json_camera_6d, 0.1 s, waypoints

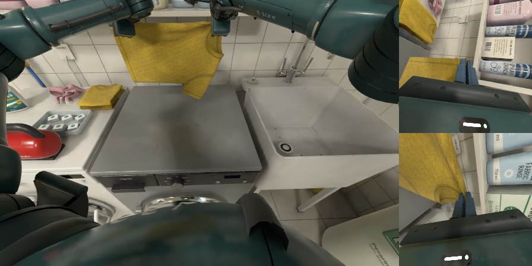R 52 -365 494, -4 -37 93, -4 -93 -37, 4. L -281 -358 480, -67 -26 69, -2 -93 -37, 3. Base. Head 18 47. Camera 467, 0 -68 -74
{"right": {"position": [0.052, -0.365, 0.494], "rotation": [-0.998, 0.050, -0.028, -0.036, -0.928, -0.371], "gripper": 0.004}, "left": {"position": [-0.281, -0.358, 0.480], "rotation": [-0.740, 0.266, -0.617, -0.021, -0.927, -0.374], "gripper": 0.003}, "base": [0.000, 0.000, 0.000], "head": [0.310, 0.826]}

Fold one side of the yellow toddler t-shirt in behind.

{"right": {"position": [0.052, -0.359, 0.495], "rotation": [-0.998, 0.050, -0.027, -0.037, -0.927, -0.372], "gripper": 0.000}, "left": {"position": [-0.279, -0.351, 0.482], "rotation": [-0.738, 0.265, -0.620, -0.022, -0.928, -0.371], "gripper": 0.000}, "base": [-0.001, 0.000, 0.000], "head": [0.310, 0.826]}
